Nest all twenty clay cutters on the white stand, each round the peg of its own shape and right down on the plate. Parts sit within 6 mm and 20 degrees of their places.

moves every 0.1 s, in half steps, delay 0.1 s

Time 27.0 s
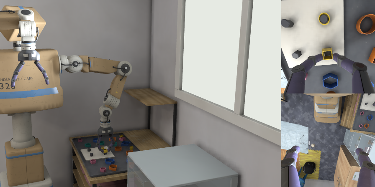C512 R379565607500600500590500544126t500426646i500574647e324500608 L451683702499600501595500530018t500517645i500482646e474565723

L498508502
L498508500
L498508500
L498504502
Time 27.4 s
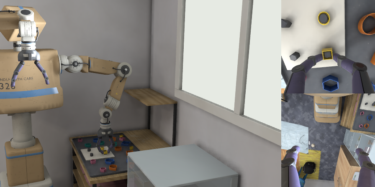C512 R379565607500600500590500544126t500426646i500574647e324500608 L451685702499600501596500530018t500517645i500482646e474567723

L498500502
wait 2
Lt500494498i500510496
L498498502500498500500t500498500i500503499
Lt500501500i500499500
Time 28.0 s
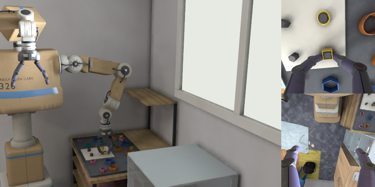C512 R379565607500600500590500544126t500426646i500574647e324500608 L451686702500600501595500530019t500517645i500482646e474567723

Lt500503500i500497500
L498496500t500505500i500495500
L498492500t500511500i500489500
L498478500t500509500i500492500
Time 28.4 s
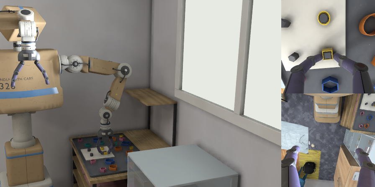C512 R379565607500600500590500544126t500426646i500574647e324500608 L451686702499600501595500531025t500521646i500480646e474567723

L500464502500502500500
L508460510500510500500t500501500
L521462519500518500500
L544470534498530500500
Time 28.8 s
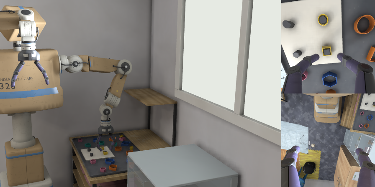C512 R379565607500600500590500544126t500426646i500574647e324500608 L452680703500600501596500527041t500529646i500472647e474561724

L565478548498544500500
L576486557500552500500
L576492555500550500500
L578498555498552500500
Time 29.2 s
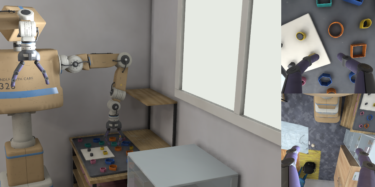C512 R379565607500600500590500544126t500426646i500574647e324500608 L465676712500600501600500498041t500529646i500472647e474551725

L574504556498552500500
L570510554500548500500
L562516546500542500500
L544522532498530498500
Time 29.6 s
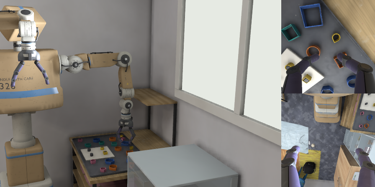C512 R379565607500600500590500544126t500426646i500574647e324500608 L482677724499600500592501461041t500529646i500472647e474551725

L526526522500520498500
L510516510
L500502502500502498500
hold
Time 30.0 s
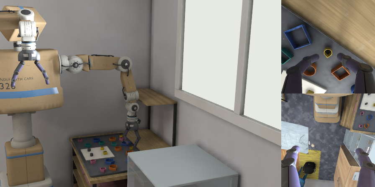C512 R379565607500600500590500544126t500426646i500574647e324500608 L489683729499600500584501446041t500529646i500472647e474557725

hold
L498510502500500498500t500495500i500505500
L498522502
L498522502t500495500i500505500
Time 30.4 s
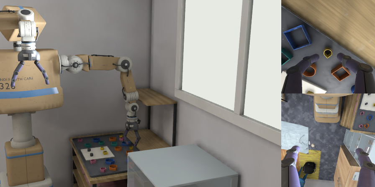C512 R379565607500600500590500544126t500426646i500574647e324500608 L489684729500600500584500446039t500528646i500472647e474558725

L496516501t500495500i500505500
L498506502t500495500i500505500
L496500499t500495500i500505500
Lt500495500i500505500
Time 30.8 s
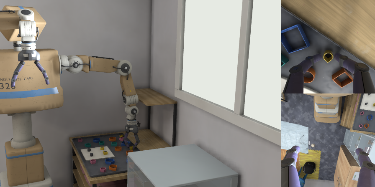C512 R379565607500600500590500544126t500426646i500574647e324500608 L489688729500600500584500446026t500521646i500479647e474562725

Lt500495500i500505500
Lt500499499i500503499
L498494502t500496498i500508497
L498478502t500493497i500513495
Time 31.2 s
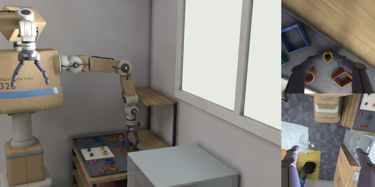C512 R379565607500600500590500544126t500426646i500574647e324500608 L489688729500600500584500446021t500518646i500481647e474562725

L496462501t500491497
L488456498500490500500t500491497i500512496
L478458495500476500500
L461468492500456500500
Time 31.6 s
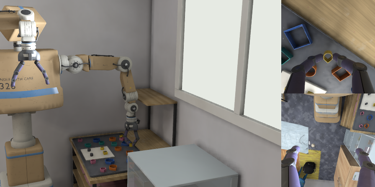C512 R379565607500600500590500544126t500426646i500574647e324500608 L488682729500600500586500449019t500518646i500483646e474556725

L443480488500436500500
L435486486500428500500e494484511
L437488487498428500500e494490511
L435490486498428500500
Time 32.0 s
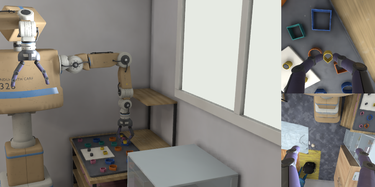C512 R379565607500600500590500544126t500426646i500574647e324500608 L479677727501600501598500483019t500518646i500482646e473550726

L435490488500426500500
L437492487500428502500
L434494484500426502500
L435496486500426502500
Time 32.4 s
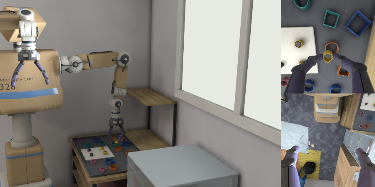C512 R379565607500600500590500544126t500426646i500574647e324500609 L464676723500600501590499543019t500517646i500482646e473549727

L435498486500428500500
L435500486500428500500
L435500486500426500500
L437502487498428500500
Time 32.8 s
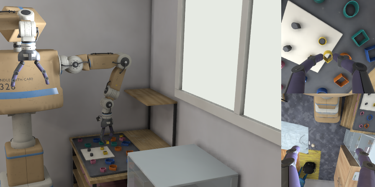C512 R379565607500600500590500544126t500426646i500574647e324500609 L450675720500600501554499584019t500517646i500482646e473553727

L435504486498426500500
L435506486500426500500
L435508486500428500500
L439510487500432500500
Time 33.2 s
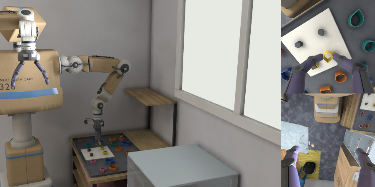C512 R379565607500600500590500544126t500426646i500574647e324500609 L437677717499600501501499600019t500517646i500482646e473562727

L447510489500440500500
L459510491500456500500
L475510495498474500500
L488506499498486500500
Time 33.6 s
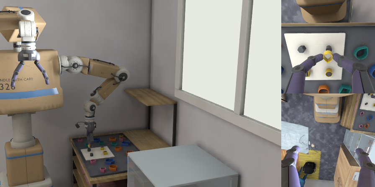C512 R379565607500600500590500544126t500426646i500574647e324500609 L426679714499600501458499591019t500517646i500482646e471573726

L496500501500496498500
hold
hold
hold
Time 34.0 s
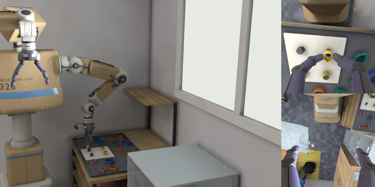C512 R379565607500600500590500544126t500426646i500574647e324500609 L425680714500600500453500588019t500517646i500482646e470576726

hold
L498498502500504500500
L499500504500508500500
L499502504500508500500
L497506504500506500500
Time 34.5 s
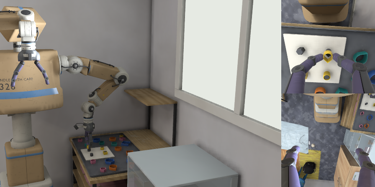C512 R379565607500600500590500544126t500426646i500574647e324500609 L425681714500600500456500590019t500517646i500482646e470576726

L496508501
L498508502
L498508502
L498510502
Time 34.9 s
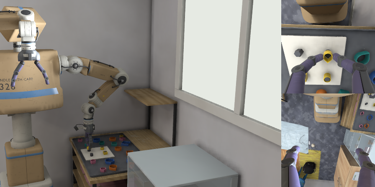C512 R379565607500600500590500544126t500426646i500574647e324500609 L425683714499600500458499591019t500517646i500482646e470577726

L498510502
L498508502
L498506502
hold
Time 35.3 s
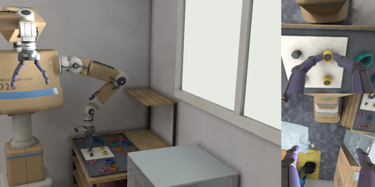C512 R379565607500600500590500544126t500426646i500574647e324500609 L425686714499600500458499591019t500517646i500482646e470579726

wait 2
Lt500493498i500509497
L498498500500498500500t500498499i500503499
Lt500501500i500499500
Lt500503500i500497500
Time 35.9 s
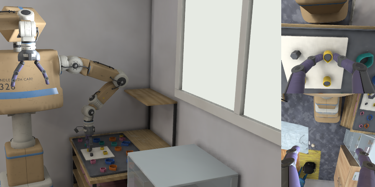C512 R379565607500600500590500544126t500426646i500574647e324500609 L425686714499600500457499590019t500518646i500482646e470579726

L496496501t500505500i500495500
L496492501t500508500i500492500
L498480502t500506500i500494500
L499468504500502500500
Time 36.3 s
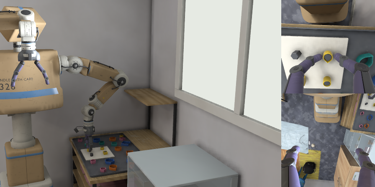C512 R379565607500600500590500544126t500426646i500574647e324500609 L425686714499600500457499590029t500523646i500478646e470579726

L505464513500504500500
L515466528498506500500
L530474551498510500500
L544482573500516500500
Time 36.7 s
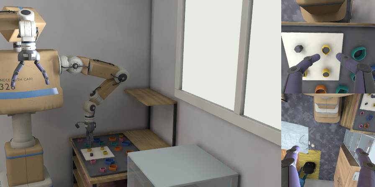C512 R379565607500600500590500544126t500426646i500574647e324500609 L427679717499600500460499591036t500527646i500474646e471572727

L550486582500518500500
L552488582500518498500
L552490582500518498500
L552492582500518500500
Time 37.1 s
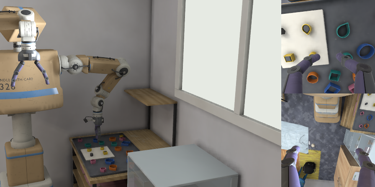C512 R379565607500600500590500544126t500426646i500574647e324500609 L438676734500600500472499596036t500527646i500474646e472562728

L554494585500516500500
L554498583500516500500
L550502582500518498500
L552504582500518498500
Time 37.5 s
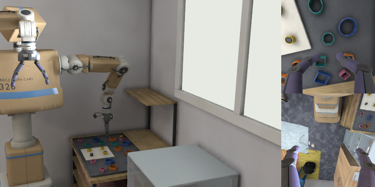C512 R379565607500600500590500544126t500426646i500574647e324500609 L450676752499600500484500599036t500527646i500474646e472560729

L554508585500518498500
L554510585500518498500
L548514575500516498500
L541516566500514498500
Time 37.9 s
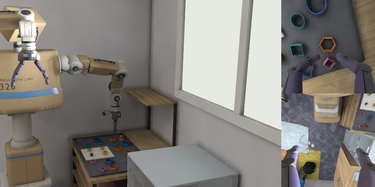C512 R379565607500600500590500544126t500426646i500574647e324500609 L462678770499600500498500600036t500527646i500474646e469569733

L529518547500510498500
L518518530500506498500
L507510516
hold
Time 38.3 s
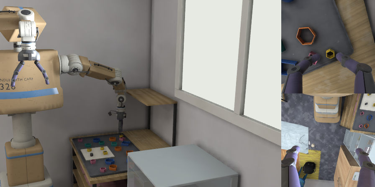C512 R379565607500600500590500544126t500426646i500574647e324500609 L469682781499600499507501600036t500527646i500474646e460579739

hold
hold
hold
hold
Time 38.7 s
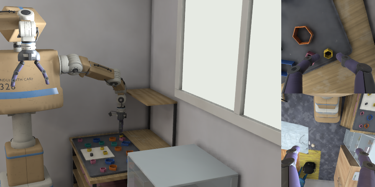C512 R379565607500600500590500544126t500426646i500574647e324500609 L469683782499600499506501600036t500527646i500474646e459580740

L498496498
hold
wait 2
L496498499
L497502504502502498500
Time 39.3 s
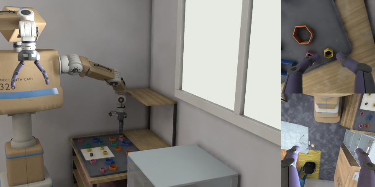C512 R379565607500600500590500544126t500426646i500574647e324500609 L469683782500600500506501600036t500527646i500474646e460579740

L497504505
L497506504
L498508502
L496508499
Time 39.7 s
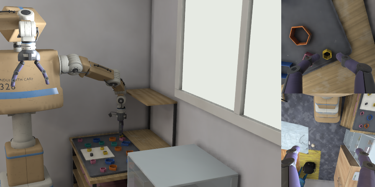C512 R379565607500600500590500544126t500426646i500574647e324500609 L469684783500600500507499600036t500527646i500474646e459581740

L496508497
L498508498
L498508500
L496506499
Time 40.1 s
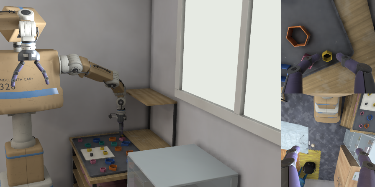C512 R379565607500600500590500544126t500426646i500574647e324500609 L469687782500600500507500600036t500527646i500474646e457583741

L498502500
hold
hold
Lt500498500i500502500
L498496498498500500500t500495500i500504500
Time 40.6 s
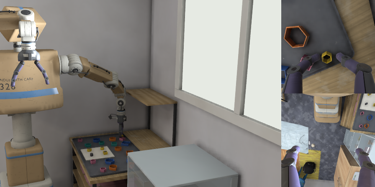C512 R379565607500600500590500544126t500426646i500574647e324500609 L469688783500600501507499600036t500527646i500474646e456584741

Li500504500
Lt500495500i500504500
L496496499t500495500i500504500
Lt500495500i500504500
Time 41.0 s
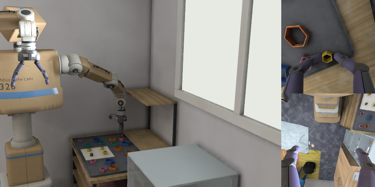C512 R379565607500600500590500544126t500426646i500574647e324500609 L470688783500600500507500600026t500521646i500478646e455584742

Lt500495500i500504500
Lt500495500i500504500
Lt500498499i500503499
L496494497t500495498i500508497
L496478497t500492496i500513495
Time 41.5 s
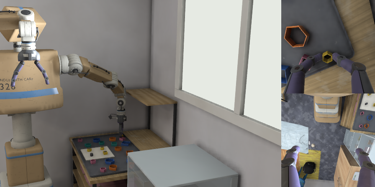C512 R379565607500600500590500544126t500426646i500574647e324500609 L469688783500600500507500600020t500517646i500480647e455584742

L496462497
L493456486t500491497i500513496
L484456470t500492497
L473466443500502500500
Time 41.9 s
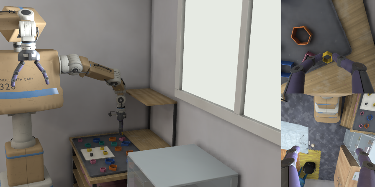C512 R379565607500600500590500544126t500426646i500574647e324500609 L469682782500600500507500600019t500516645i500481646e461578739

L460478418
L453484404
L453486404498502502500
L453490402498504502500
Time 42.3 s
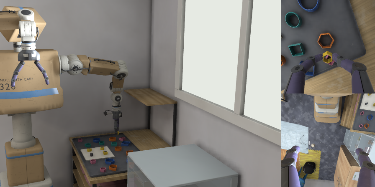C512 R379565607500600500590500544126t500426646i500574647e324500609 L462677766501600501508499600018t500516646i500481646e470565731

L455492405500504502500
L454494407
L454494407500502502500
L456498409498504502500
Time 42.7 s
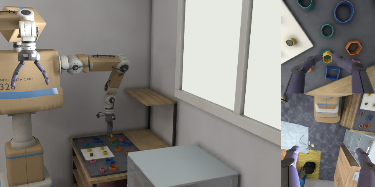C512 R379565607500600500590500544126t500426646i500574647e324500609 L453675745501600500510499599018t500516646i500481646e473556728

L456500409
L456502409500502502500
L456504407500502502500
L456506409500504500500
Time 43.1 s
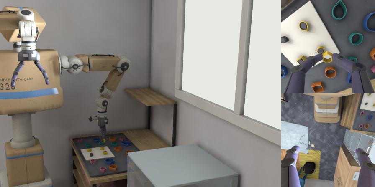C512 R379565607500600500590500544126t500426646i500574647e324500609 L443676724500600500513500599018t500516646i500481646e473557727

L456508409
L457510413500502500500
L461510422
L471512443500502500500e500550471
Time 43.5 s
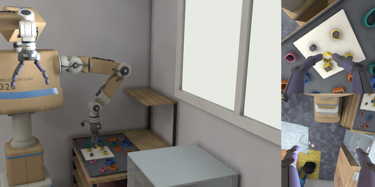C512 R379565607500600500590500544126t500426646i500574647e324500609 L435678705500600500515500599018t500516646i500481646e473568725

L482512468e499536473
L491506486
hold
hold
